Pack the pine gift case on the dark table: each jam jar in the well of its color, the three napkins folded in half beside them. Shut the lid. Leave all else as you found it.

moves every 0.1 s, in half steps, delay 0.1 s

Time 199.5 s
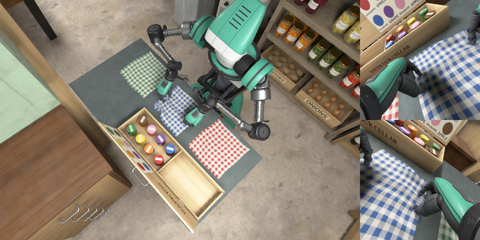C568 R490815411511599491430501429015t515525625i515566626m506543574r490540566l479539559e471791509 L523815376491599511575500566016t515475624i515432626m506457575r490460566l478461560e618800355

Lt502479494i503520493l501500497
Rt500502499i500495500 Lt502481494i503521493m500500497r500500497
Ri500493500 Lm500500497r500500497l501500497
Lm500500497r500500497
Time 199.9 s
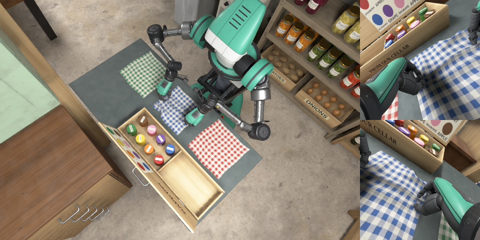C568 R490815411510599491430501429008t515529625i516560626m506543574r490540566l479539559e471791509 L523816377491599511575499566000t516462621i517446622m506457571r490460564l479461557e618800355

Rt500502500i500497499 Lt501489496i501508497m500500497r500500497l500500498
Rt501512498i502489496m500500498r500500499l500500499 Li501507498m500500497r500500497l500500498
Rt502519495i504482492m500500497r500500497l500500497 Lt500490497i501508497m500500497l500500498
Rt502522493i504478491l501500497 Li502509497m500500497r500499497l500499498
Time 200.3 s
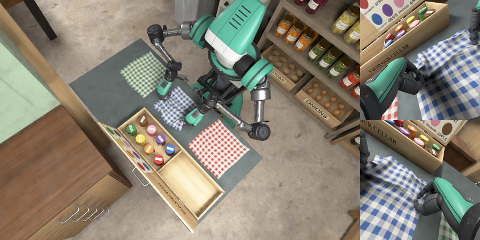C568 R490815411510599490430500429005t515530624i516556626m506543574r490540565l479539559e471791509 L523816377492599511575499566000t516459621i517449621m506456568r490460560l479461555e618800355

Ri502486493m500500497r500500497 Lt501489496i502510496m500500497l500499498
Rm500500497r500500497l501501497 Lt501489496i502511496
Rt502518494i502486493m500500497 Lt501488496i501512495m500499498r499499499l500499499
Rm500500497r500500497 Ll500499499
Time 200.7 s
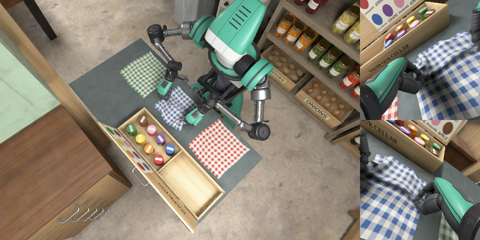C568 R491816411511599491430501429000t515535623i518549623m506543570r490540562l479539556e471791509 L523816377492599511575499566000t516458621i518449622m506456564r491459557l479460552e618800355

Rt502518494i502485493m500500497r500500497l500500498 Lm500499499r499499499
Rt502519493m500500497l500500498 Lt501487495i502513495r500499499l500499499
Rm500500497r500501498l500500498
R498500500i503484492m500500497l500501498 L500498500r500498499
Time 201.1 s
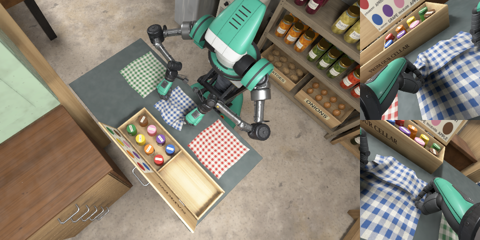C568 R491816411511599491430501429000t515535623i517549624m506543566r491540558l479540553e471791509 L523816377491599511575499566000t516458622i517449623m506455563r490458556l478459551e618800355

R498494500m500501498r499501499 L500492500t502486495i503514494
R498486500m500501498r499501499 L500484500
R500478500m500501499l500501499 L500478500t502485494
R502472500r500501499 L500472500t499505502i493494502m500501505r500502505l501502504
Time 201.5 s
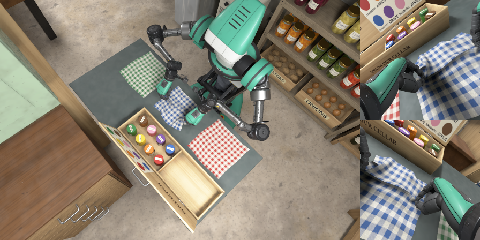C568 R490814411511599491430501429000t515535623i517549624m506544563r490541557l479541551e471790509 L523813377492599511575499566000t516457622i524451623m506455563r490457556l478458551e618800355

R502478500r500502499 L500478500t500502503i492496503m500501511r500503510l501503509
R500490500
Lt502498501i498503500m500500507r500501506
Lt502493498i501509497m500500502r500500501l500500501
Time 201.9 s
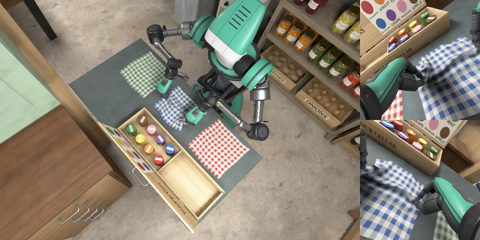C568 R490810411511599491430501429000t515535623i517549624m506545563r490543556l478542551e470789508 L523810377492599511575499566000t514459625i516446626m506456573r490460565l479461559e616798354

Lt502485495i503517494m500500497r500500498l500499498
Lt502491497i502511496r500500497l501500497
L500498500t501495498i500505498l501500498
L496496498t501499499i499501500m500501500l501500500
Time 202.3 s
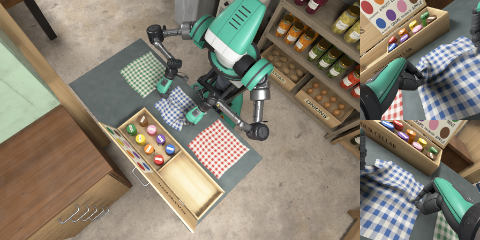C568 R490810411510599491430501429000t515535623i517549624m506545563r490543556l478542551e470789508 L523810377492599511575499566000t514459625i518450625m506456571r490460563l479461557e616798354

L492492495t501502499i499494501m500500502r500500502l500500502
L485490491500500498500t501505499i499488501m500500503
L477488484498498496500r500500502
L470492476499498492500i499494499m500500502r500500502l500500501
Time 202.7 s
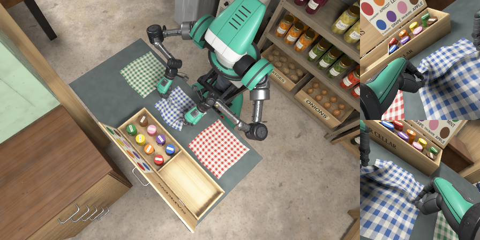C568 R490810411510599491430501429000t515535623i517549624m506545563r490543556l478542551e470789508 L521808375493599511575498566000t515463624i517444626m506457573r490460565l479461559e614798354

L462498471497496490500r500500501
L464508472497496490500
L470516476497498490500i499500500
L483520485
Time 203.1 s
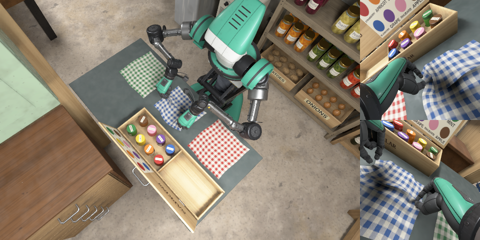C568 R490810411510599491430501429000t515535623i517549624m506545563r490543556l478542551e470789508 L513809369500600509573494568002t515465624i516441625m506457574r490460566l479461559e605796355

L494524496
L500522500
L500514500
hold
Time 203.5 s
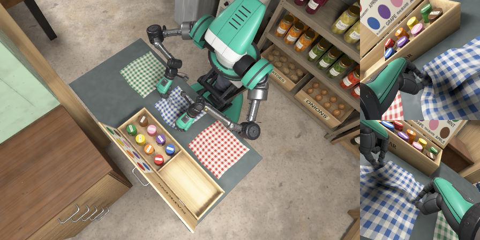C568 R490810411511599491430501429000t515535623i517549624m506545563r490543556l478542551e470789508 L512814368502600509573493568002t515466624i516441625m506457574r490460566l479461559e604797355

hold
Lt500499501i500501500
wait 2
L502502500
hold
